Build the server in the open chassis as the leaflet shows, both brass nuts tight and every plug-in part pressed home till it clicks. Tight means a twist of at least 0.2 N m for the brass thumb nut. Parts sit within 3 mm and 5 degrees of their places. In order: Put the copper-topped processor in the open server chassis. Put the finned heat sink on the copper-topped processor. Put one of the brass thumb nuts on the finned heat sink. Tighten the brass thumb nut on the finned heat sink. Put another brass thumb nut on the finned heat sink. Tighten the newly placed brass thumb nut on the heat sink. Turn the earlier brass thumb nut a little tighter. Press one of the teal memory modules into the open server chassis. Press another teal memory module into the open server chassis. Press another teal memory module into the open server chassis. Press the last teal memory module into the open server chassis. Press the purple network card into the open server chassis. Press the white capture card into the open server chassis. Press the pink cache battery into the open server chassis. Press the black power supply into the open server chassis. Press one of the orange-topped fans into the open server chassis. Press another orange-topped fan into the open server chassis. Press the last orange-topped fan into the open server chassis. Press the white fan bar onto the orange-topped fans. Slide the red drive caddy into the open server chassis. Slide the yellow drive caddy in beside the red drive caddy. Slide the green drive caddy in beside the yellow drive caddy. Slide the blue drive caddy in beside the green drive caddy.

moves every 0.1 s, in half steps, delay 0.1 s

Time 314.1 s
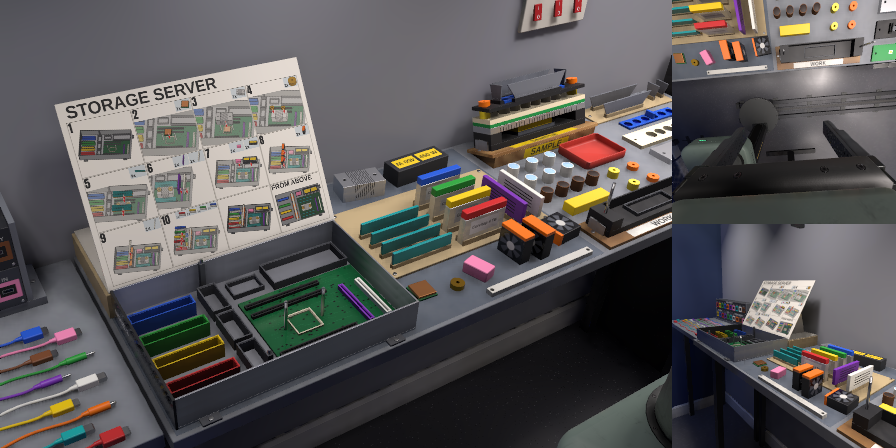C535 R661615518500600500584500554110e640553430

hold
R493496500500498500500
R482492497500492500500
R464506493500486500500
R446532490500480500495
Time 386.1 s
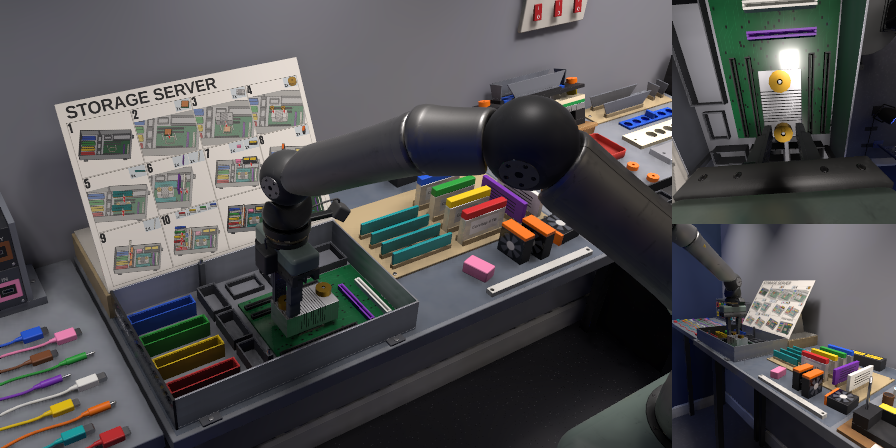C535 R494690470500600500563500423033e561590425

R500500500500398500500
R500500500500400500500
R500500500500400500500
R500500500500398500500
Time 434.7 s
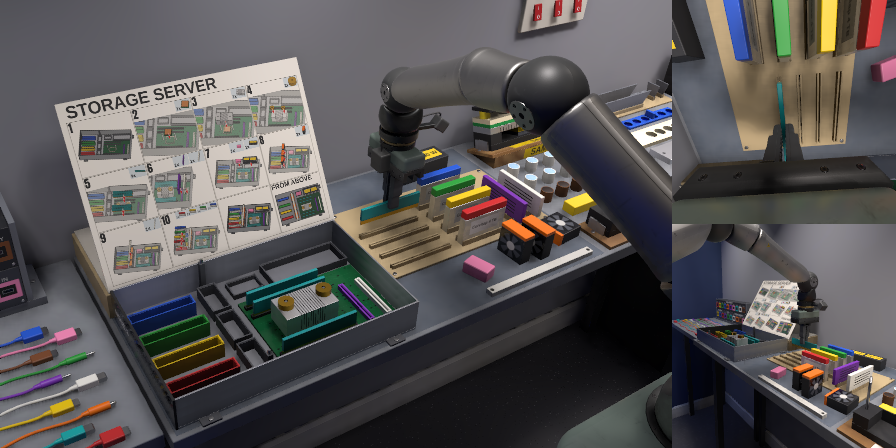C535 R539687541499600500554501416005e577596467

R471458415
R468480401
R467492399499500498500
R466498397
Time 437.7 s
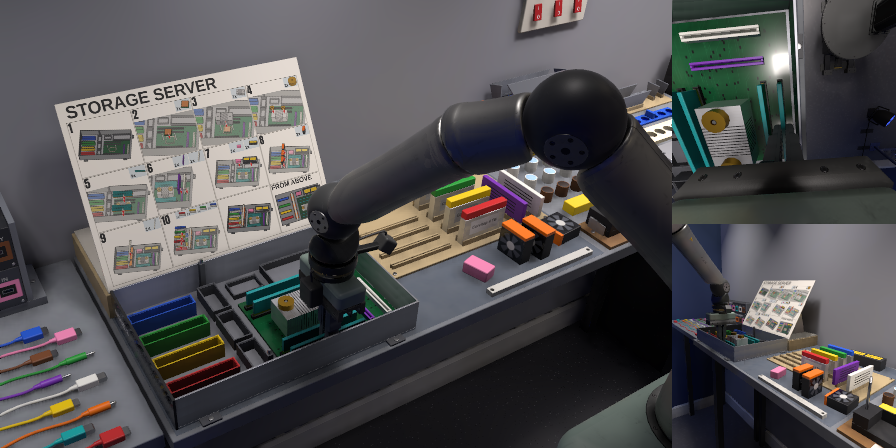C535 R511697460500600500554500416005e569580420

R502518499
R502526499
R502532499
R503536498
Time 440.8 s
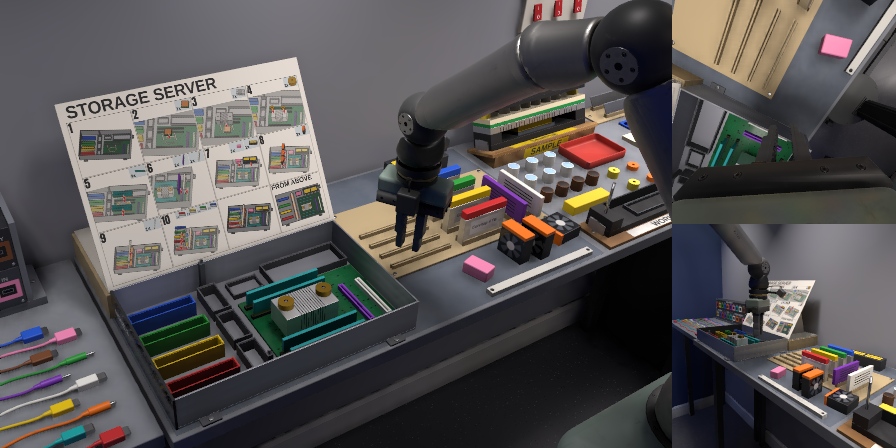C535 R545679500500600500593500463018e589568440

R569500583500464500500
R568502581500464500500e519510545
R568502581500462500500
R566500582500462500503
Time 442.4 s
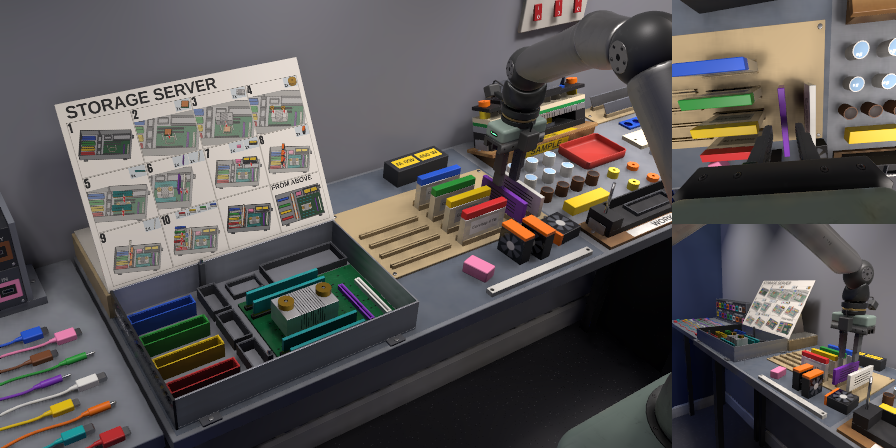C535 R596686562500600500584500554032e611585482

hold
hold
R500500500
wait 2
R500518500
R500534500
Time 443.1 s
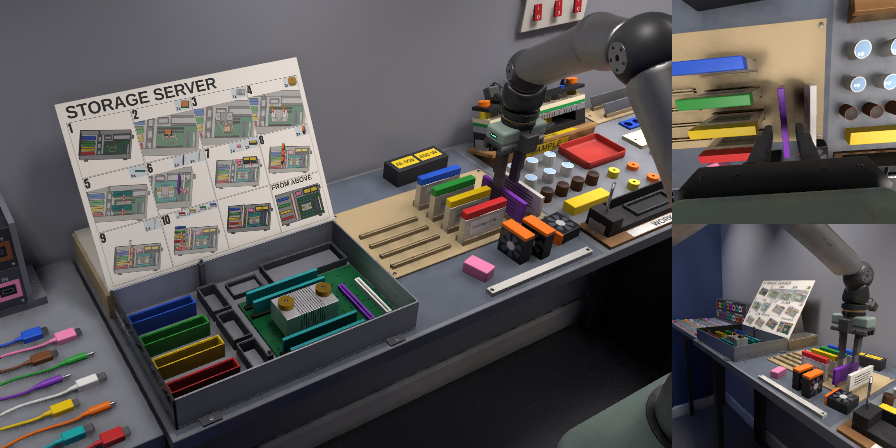C535 R596686561500600500584500554032e611586483

R500536500
R502528499
R500516500
hold
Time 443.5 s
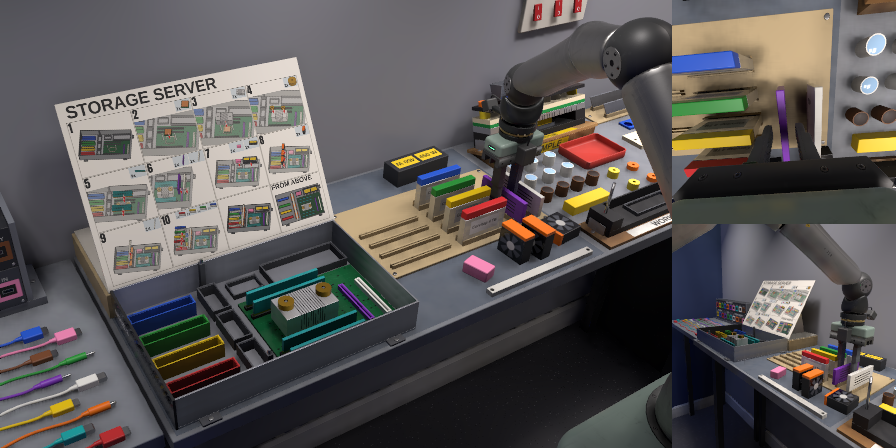C535 R596693561500600499584500554032e611588485

hold
R500500500500500500468
hold
hold
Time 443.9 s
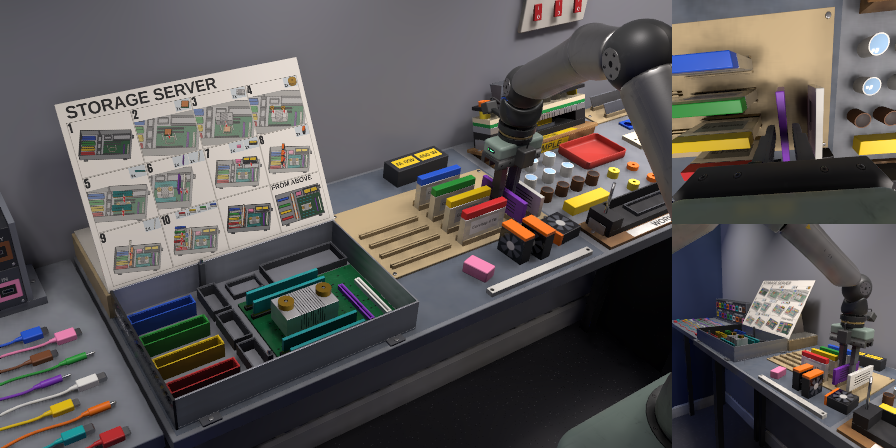C535 R596694561500600500584500554010e611589485

hold
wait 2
R500480500
R499458498
R495436496
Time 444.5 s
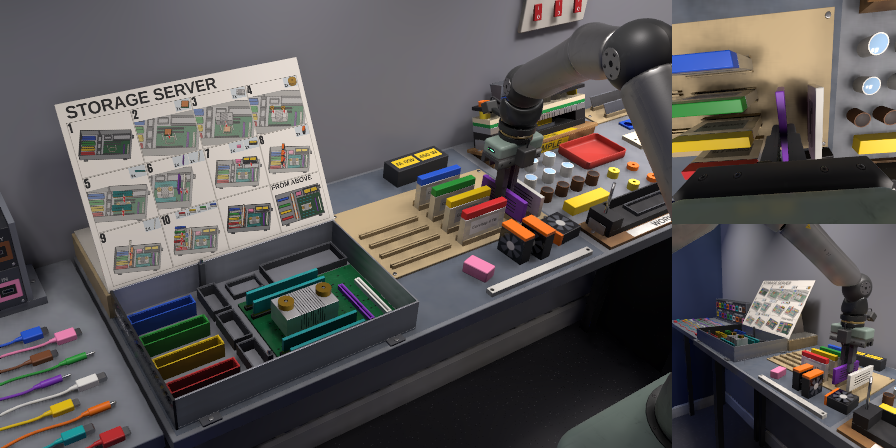C535 R596692561500600499584500554009e611588485

R489426488
R473422474
R458430455
R443452441
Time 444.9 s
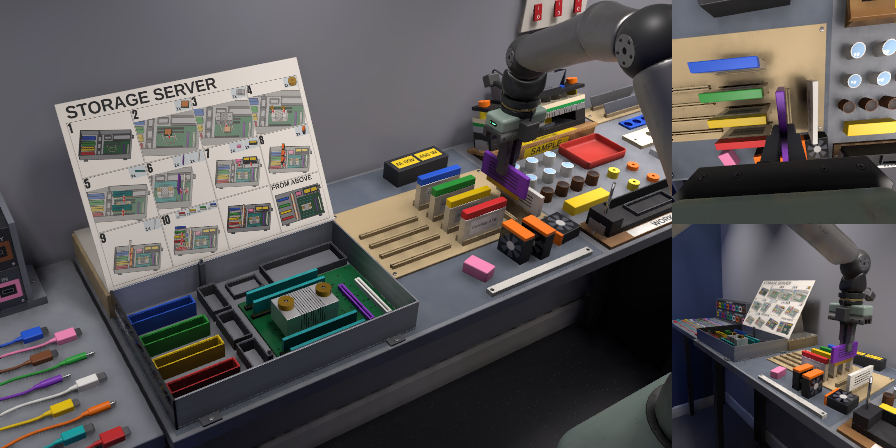C535 R593676558500600500584500554009e611581478

R434472434500500500500
R429488430
R428496428
R428498428
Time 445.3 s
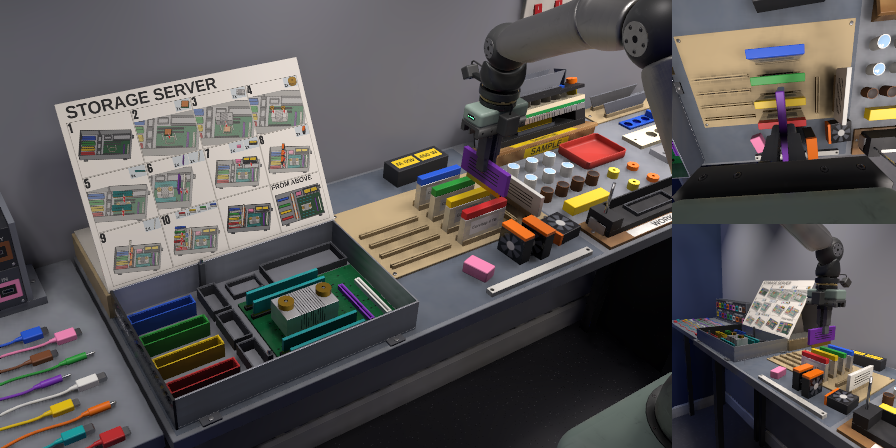C535 R579669544500600500584500554009e607573467

R428498428
R428498428
R428500428
R429498430
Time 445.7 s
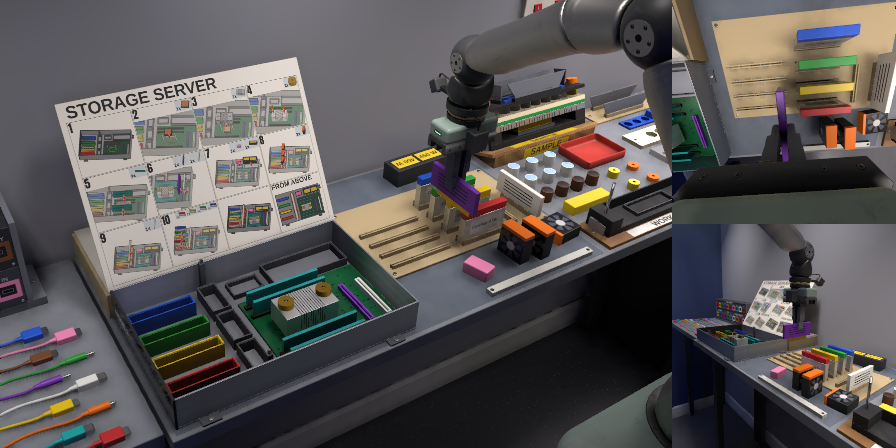C535 R563669528500600500584500554009e603569458

R428498428e472494463
R428498428
R428498428
R430498427
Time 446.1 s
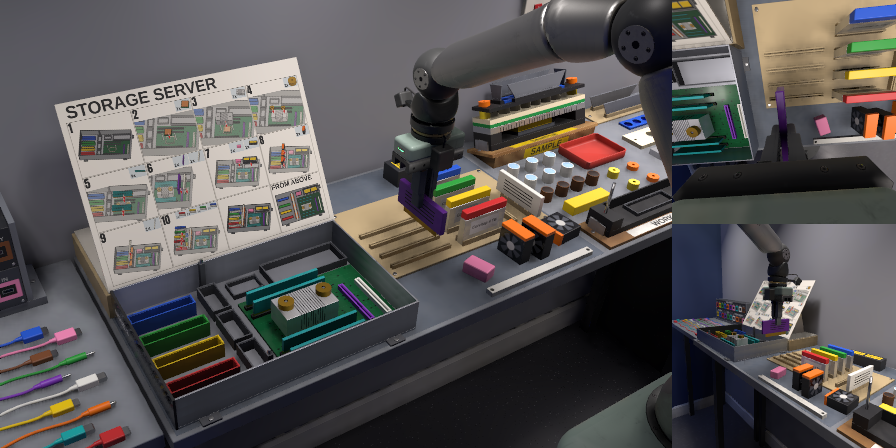C535 R547669512500600500584500554009e597568450

R429500430
R434512434
R439526438
R451538452
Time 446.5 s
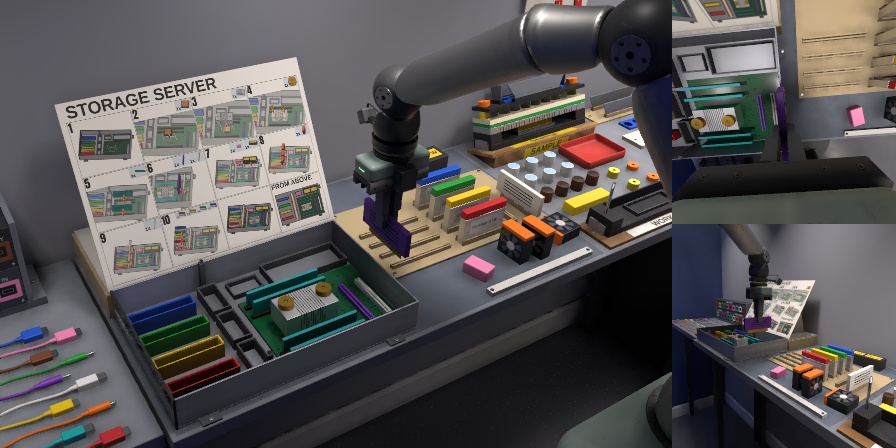C535 R531670496500600500584500554009e592568444

R468548468
R480556482498500501500
R489558488
R494552494
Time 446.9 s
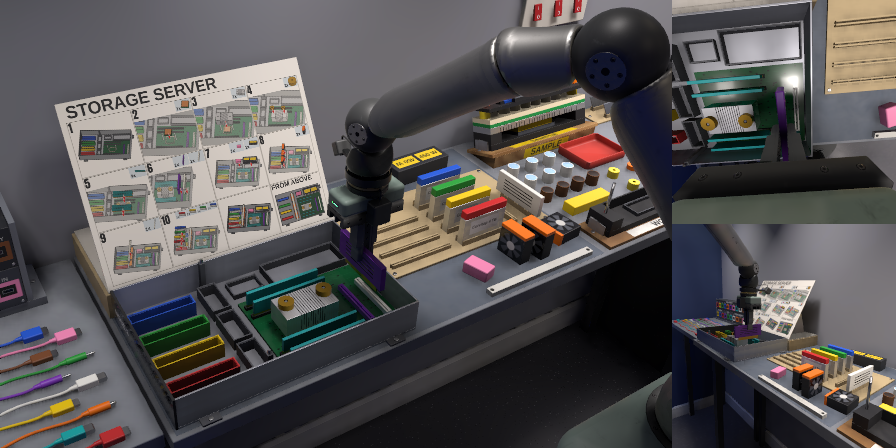C535 R523680488500600500584500554009e585573443

R498538497
R502520499
hold
R500500500
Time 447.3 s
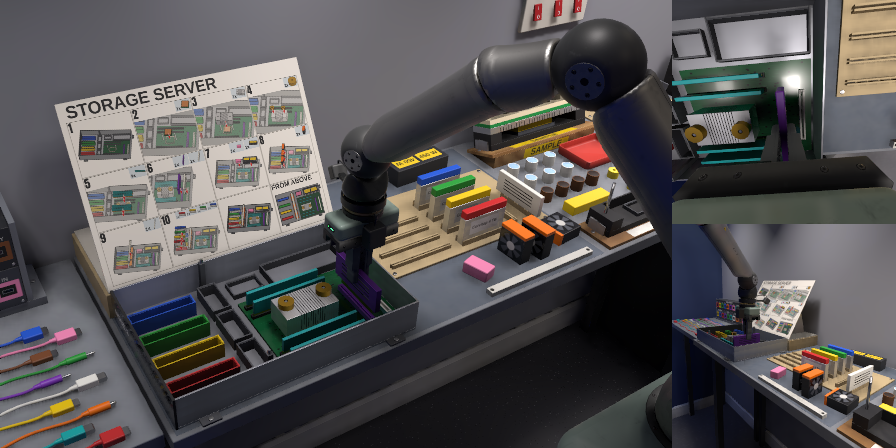C535 R522689487500600499584501554009e581576445

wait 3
R498502501
R498506501502500499500
R500508500
R500508500
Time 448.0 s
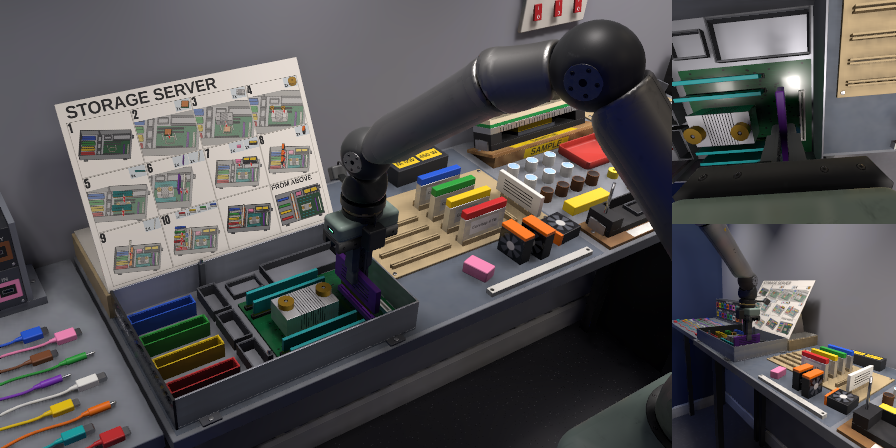C535 R522689487500600500584500554009e581576445

R500506500
R499506498
R499506498
R500508500
